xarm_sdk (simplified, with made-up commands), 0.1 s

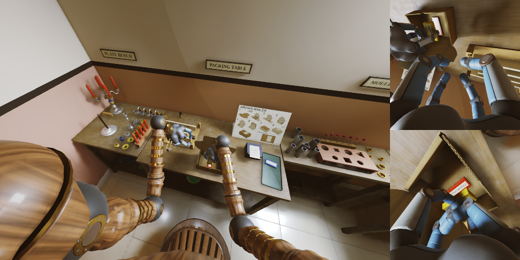R 619 6 860, 12 11 -99, -2 99 11, 37, tips 0 -13 165, -25 0 113, -1 44 185, 16 0 147. L 630 212 1023, 34 -41 -85, -55 65 -53, 44, tips 0 32 179, 32 0 179, 0 -31 179, -32 0 179. Base. Camera 112 21 1755, 64 16 -75, 24 -97 0
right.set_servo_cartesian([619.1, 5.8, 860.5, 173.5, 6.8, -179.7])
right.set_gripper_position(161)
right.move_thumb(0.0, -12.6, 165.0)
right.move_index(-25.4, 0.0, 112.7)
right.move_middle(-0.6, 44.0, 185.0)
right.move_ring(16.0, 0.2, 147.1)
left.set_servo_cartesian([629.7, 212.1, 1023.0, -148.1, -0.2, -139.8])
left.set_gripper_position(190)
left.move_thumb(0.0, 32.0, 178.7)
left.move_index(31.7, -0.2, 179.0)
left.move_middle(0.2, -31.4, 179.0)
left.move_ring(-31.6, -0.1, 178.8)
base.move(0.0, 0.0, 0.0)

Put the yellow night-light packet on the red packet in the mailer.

right.set_servo_cartesian([620.1, 7.2, 834.8, 170.2, 7.2, -179.8])
right.set_gripper_position(95)
right.move_thumb(0.0, -8.7, 162.1)
right.move_index(-25.9, 0.0, 113.2)
right.move_middle(-1.4, 34.5, 182.0)
right.move_ring(20.4, 0.2, 142.0)
left.set_servo_cartesian([629.7, 211.4, 1023.1, -148.1, -0.2, -139.9])
left.move_thumb(0.0, 32.2, 178.7)
left.move_index(31.3, -0.4, 178.4)
left.move_middle(0.2, -31.5, 178.9)
left.move_ring(-31.8, -0.2, 178.7)
base.move(0.1, -0.1, 0.0)
